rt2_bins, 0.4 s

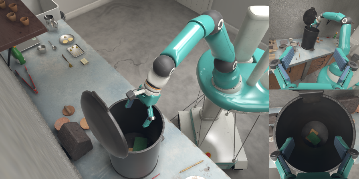R 414 -649 378, 31 -40 -86, -79 -62 0, 96. L 357 101 547, 10 -99 -7, -96 -12 24, 96. Camera 837 -645 1094, -61 -1 -79, 0 100 -1

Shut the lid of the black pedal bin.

0 133 122 195 86 94 133 1 128 128 128 128 128 128 0
